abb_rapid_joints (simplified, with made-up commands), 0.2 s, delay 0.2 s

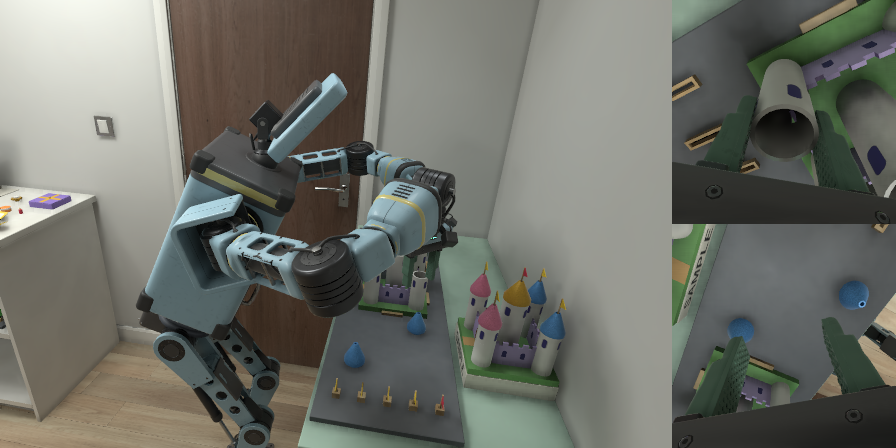R joints 132 53 -86 102 105 -106 -69, 476 -285 1113, 0 0 -100, -86 -51 0, 57. L joints 126 15 -102 76 -77 84 10, 564 61 989, 1 0 -100, -76 -65 -1, 42. Torso joints 427. Base. Camera 258 -1063 1570, 4 92 -40, 100 -2 5
T_ROB_R: MoveAbsJ [132.2,52.6,-85.8,102.0,104.9,-105.5,-68.8], v10, fine, tool0;
T_ROB_R: g_MoveTo 57.5;
T_ROB_L: MoveAbsJ [126.3,14.9,-102.3,76.2,-77.1,83.8,9.9], v10, fine, tool0;
T_ROB_L: g_MoveTo 42.5;
Set_torso [427.2];
Set_base [0.0,0.0,0.0];

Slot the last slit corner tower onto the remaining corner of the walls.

T_ROB_L: MoveAbsJ [125.5,14.9,-102.7,76.5,-77.7,83.0,10.1], v30, fine, tool0;
T_ROB_L: g_MoveTo 39.1;
